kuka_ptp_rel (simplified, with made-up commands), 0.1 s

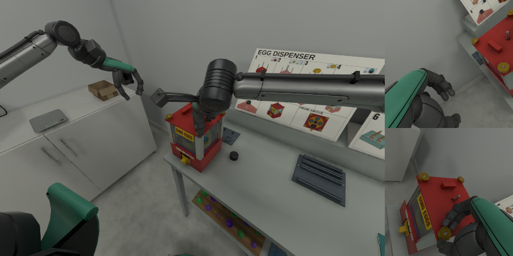R joints 109 9 -93 102 65 -70 72, 432 165 1024, 3 5 -100, 87 49 4, 23, tips 17 27 124, 24 65 124, 6 67 124, -10 42 56, -22 41 51. L joints 120 94 -92 105 96 -73 -3, 458 438 1088, 0 0 -100, -97 25 0, 31, tips 15 -24 125, 24 -70 125, 6 -70 125, -10 -41 66, -22 -39 59. Torso joints 248. Base. Head 25 34. Camera 133 36 1309, 68 35 -65, 42 -91 -5

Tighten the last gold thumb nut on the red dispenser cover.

R: PTP_REL {A1 -0.23, A2 1.67, A3 0.21, A4 -1.40, A5 6.96, A6 5.07, A7 -14.19}
R: GRIP(20.2)
L: PTP_REL {A1 0.14, A2 0.03, A3 0.16, A4 0.08, A5 0.02, A6 -0.21, A7 0.07}
L: GRIP(31.2)
SET_torso({t1 -1.0})
